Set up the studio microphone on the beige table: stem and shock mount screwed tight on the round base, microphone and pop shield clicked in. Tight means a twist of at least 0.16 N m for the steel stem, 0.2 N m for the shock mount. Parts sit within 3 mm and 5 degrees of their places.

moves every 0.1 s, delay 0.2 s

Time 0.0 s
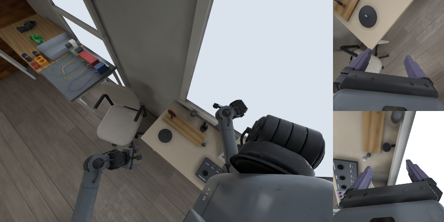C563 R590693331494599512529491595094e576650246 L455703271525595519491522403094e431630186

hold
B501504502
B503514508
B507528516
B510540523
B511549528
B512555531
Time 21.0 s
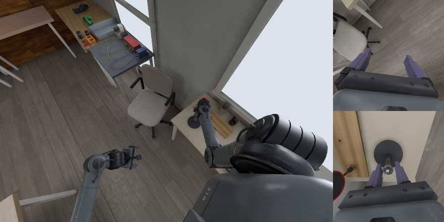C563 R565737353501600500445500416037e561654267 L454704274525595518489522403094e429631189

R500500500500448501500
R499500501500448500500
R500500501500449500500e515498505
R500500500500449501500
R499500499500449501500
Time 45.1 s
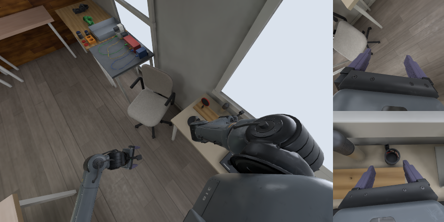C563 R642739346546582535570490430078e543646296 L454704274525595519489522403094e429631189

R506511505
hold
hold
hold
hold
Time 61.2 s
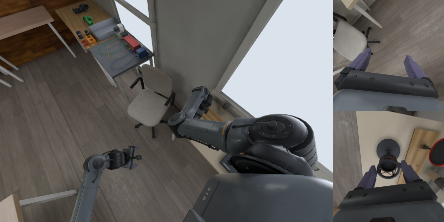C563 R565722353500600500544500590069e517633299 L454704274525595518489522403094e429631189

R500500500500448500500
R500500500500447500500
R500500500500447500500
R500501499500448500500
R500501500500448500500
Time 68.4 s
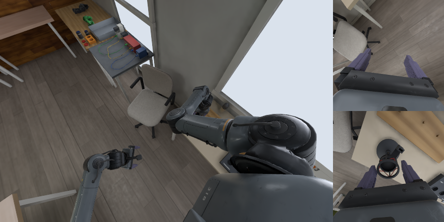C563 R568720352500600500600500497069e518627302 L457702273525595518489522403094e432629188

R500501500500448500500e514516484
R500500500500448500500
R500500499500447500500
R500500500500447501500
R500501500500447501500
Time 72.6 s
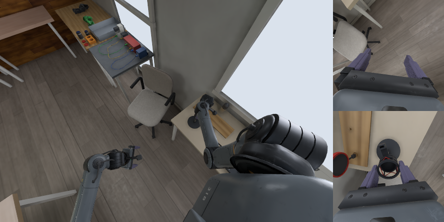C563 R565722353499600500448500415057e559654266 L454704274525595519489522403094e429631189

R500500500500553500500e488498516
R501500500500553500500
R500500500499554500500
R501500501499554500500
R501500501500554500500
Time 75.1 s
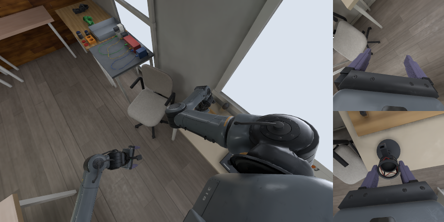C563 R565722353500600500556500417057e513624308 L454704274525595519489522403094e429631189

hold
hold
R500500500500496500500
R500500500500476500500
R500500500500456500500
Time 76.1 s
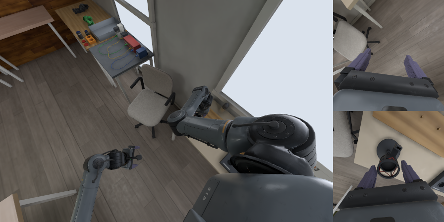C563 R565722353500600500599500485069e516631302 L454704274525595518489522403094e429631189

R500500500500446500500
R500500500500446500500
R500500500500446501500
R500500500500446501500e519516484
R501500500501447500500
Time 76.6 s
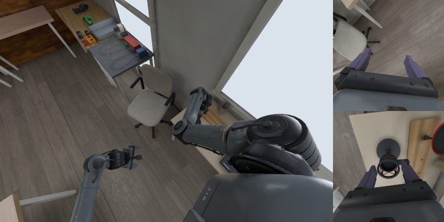C563 R565722353500600500562500578069e522639294 L454704274525595518489522403094e429631189

R500501500500447500500
R500501501500446501500
R501500501500446501500
R501500499500447500500
R500499501501447500500e537514478
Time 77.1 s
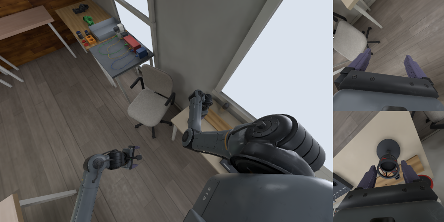C563 R565722353500600500464500593069e533647286 L454704274525595519489522403094e429631189

R500500501501446500500e545514472
R501501498500446500500
R500500499500446501500
R499499501500447501500
R500500500500447500500
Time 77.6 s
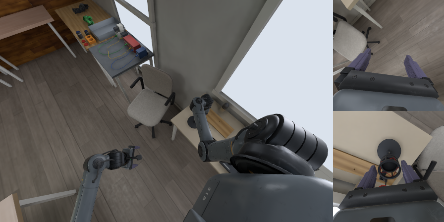C563 R565722353500600500401500516069e552653274 L454704274525595518489522403094e429631189

R500500500501447500500
R499500500501447501500
R500499501500447501500
R501499501500447500500
R501500501501447500500
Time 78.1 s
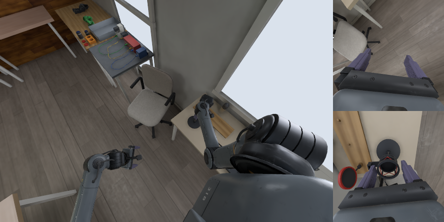C563 R565722353500600500436500423069e559654266 L454704274525595518489522403094e429631189

R500500500501447501500
R500500499500447501500
R500500500500447500500
R500500500501446500500
R500500500500450500500
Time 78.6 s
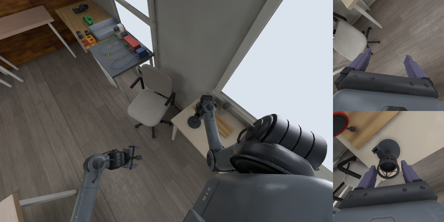C563 R565722353500600500534500406069e562654263 L454704274525595519489522403094e429631189

R499500500500470500500
hold
R500500500500499501500
R500500500500500501477
hold
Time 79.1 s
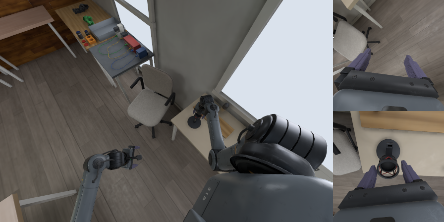C563 R565722353500600500580500440069e564654263 L454704274525595519490522403094e429631189

hold
hold
hold
hold
hold
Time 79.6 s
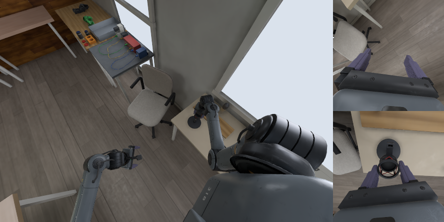C563 R565722353500600500580500440056e563654264 L454704274525595519489522403094e429631189

hold
R501500500500523500500
R501500500500547500500
R500500500500554500500
R501500500500554500500
R500500500500553500500
R501500500500553500500e494500505
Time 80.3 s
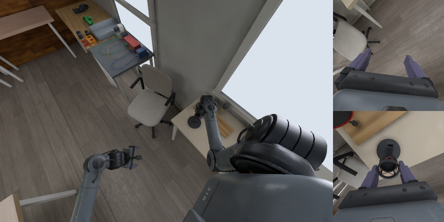C563 R565722353500600500526500403056e562654263 L454704274525595519489522403094e429631189

R501500500500554500500
R501500500500554500500
R501500500499553500500
R501500500499553500500
R500500500500554500500e491499513
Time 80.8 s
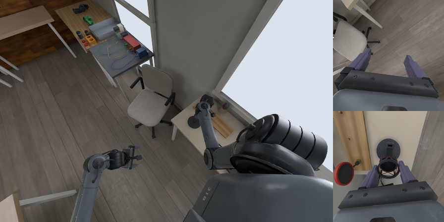C563 R565722353499600501430500429056e559654265 L454704274525595519489522403094e429631189

R500500500500554500500
R501500500499553500500
R501500500499553500500
R500500500500554500500
R500500500500553500500e489497507
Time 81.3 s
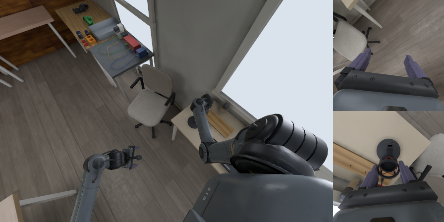C563 R565722353500600500403500525056e554654272 L454704274525595519490522403094e429631189

R500500500500553500500e499499500
R501500499500554501500e500500499
R500500500500554500500e501500500
R500500500500553500500e500500500
R501500500500554500500e499500500
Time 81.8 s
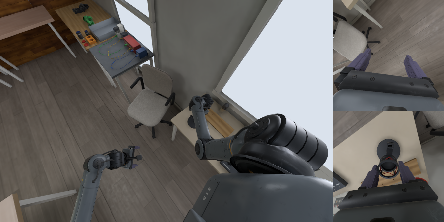C563 R565722353500600500473500596056e549653276 L454704274525595519489522403094e429631189

R500500500500551500513e499500500
R500500500500531500500
R500500500500510500500
hold
hold
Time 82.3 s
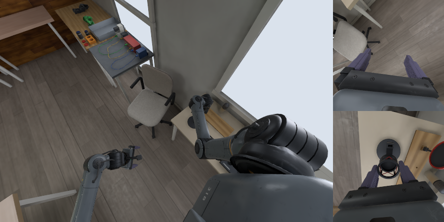C563 R565722353500600500549500587056e549653277 L454704274525595519489522403094e429631189

R500500500
R500500500500496500500
R500500500500478500500
R501500500500458500500
R501500499500450500500
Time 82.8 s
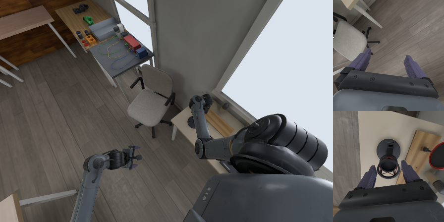C563 R565722353500600500543500590069e549653276 L454704274525595519489522403094e429631189

R500500500500448501500
R499500500500448501500
R500500500501449500500
R500500500501449500500
R500500500500449501500
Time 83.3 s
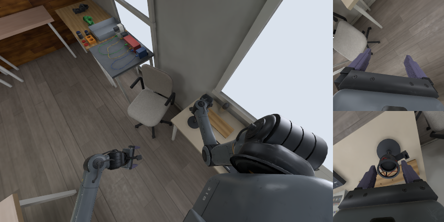C563 R565722353500600500450500586069e557654269 L454704274525595519489522403094e429631189

R500500500500449501500
R501500500500449500500
R500500500500449500500
R500500500501449500500
R500500500501449500500
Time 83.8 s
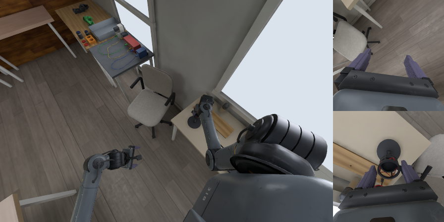C563 R565722353500600500400500504069e561654264 L454704274525595518489522403094e429631189

R500500500500453500500
R500499501500471501500
R500500500500490501500
R499500500500499500500
R499500500500501500476
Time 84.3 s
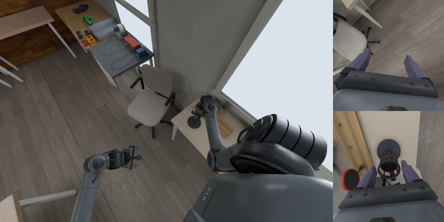C563 R565722353500600500425500434069e562654263 L454704274525595519489522403094e429631189

R500500500
hold
hold
hold
hold
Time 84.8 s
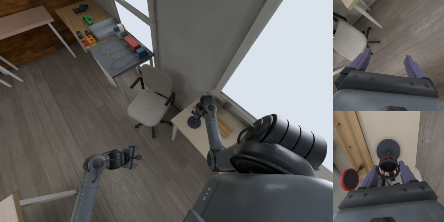C563 R565722353500600500425500434057e562654263 L454704274525595519489522403094e429631189

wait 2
R500500500500519500500
R500500500500539500500
R500500501500545500500
R500500501500545500500
R501500500500544500500
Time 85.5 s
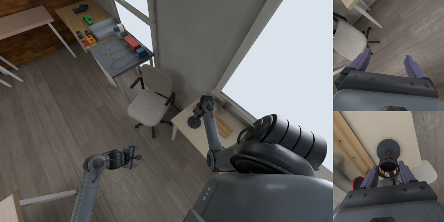C563 R565722353500600501405500467057e562654263 L454704274525595519489522403094e429631189

R501500501500545500500
R501500501500545500500
R501500500500544500500
R501500500500544500500
R501500500500543500500
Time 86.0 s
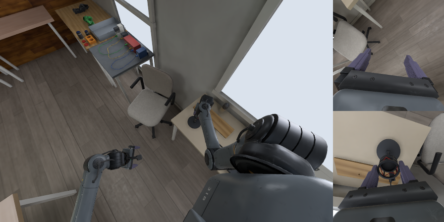C563 R565722353500600500414500551057e560654265 L454704274525595519489522403094e429631189

R501501500500536500500
R501502500500527500500
R501502500500523500500
R501503500500523500500
R501503500500524500500
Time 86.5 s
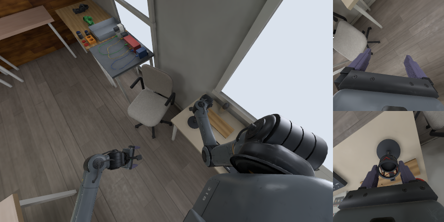C563 R565722353500600500465500594057e557654269 L454704274525595519489522403094e429631189

R501503500500524500500
R501503500500524500500
R501503499500522500500
R500503499500514500500
hold
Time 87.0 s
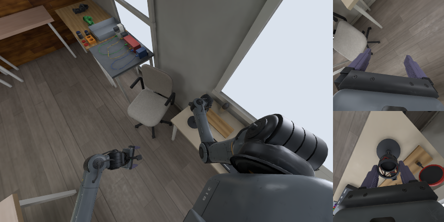C563 R565723353500600500509500600057e554654272 L454704274525595519490522403094e429631189

hold
R500500499500500500500
hold
hold
hold
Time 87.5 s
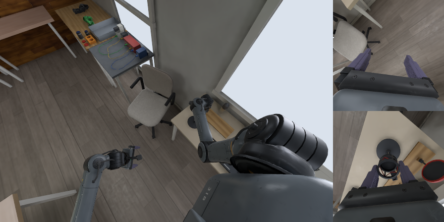C563 R565723353500600501516499599056e552654273 L454704274525595519490522403094e429631189

R500500500500500500500
hold
hold
hold
R500500499500500500513
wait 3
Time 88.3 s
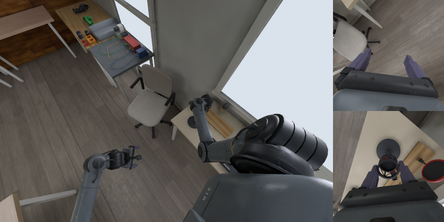C563 R565723353500600501516499599056e552653273 L454704274525595519489522403094e429631189

hold
hold
R500500501
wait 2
R500498500
R500490500500497500500
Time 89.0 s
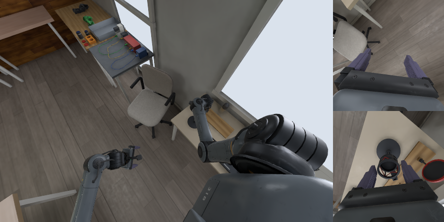C563 R565723353500600500517500599069e552653273 L454704274525595519489522403094e429631189

R502482500500493500500
R512478504501488498500
R524479509503484496497
R537489513504483493500
R546499516505483491500
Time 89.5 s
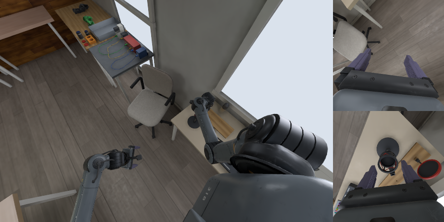C563 R567716354502600502506498600069e562654272 L454704274525595519489522403094e429631189

R549503517505484490500
R549504518505484489496
R549504519505484489500
R549504518504484488500
R550503518504484487500
